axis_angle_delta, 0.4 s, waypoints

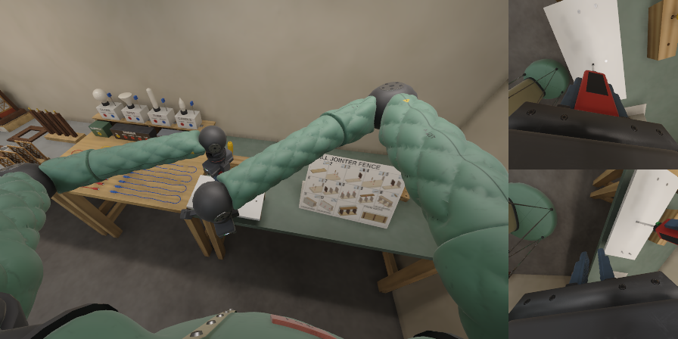R 421 114 313, 26 0 -97, 89 39 24, 18. L 634 171 276, 9 -1 -100, 82 -57 8, 42. Base. Camera 142 9 869, 67 4 -74, 7 -100 0

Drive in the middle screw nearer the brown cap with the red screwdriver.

right position: 0.0 0.0 0.0; rotation: -0.10 0.99 0.11 0.1
left position: 0.1 0.0 -0.9; rotation: 0.05 -0.55 -0.84 0.3; gripper: 3.2
base: 0.0 0.0 0.0
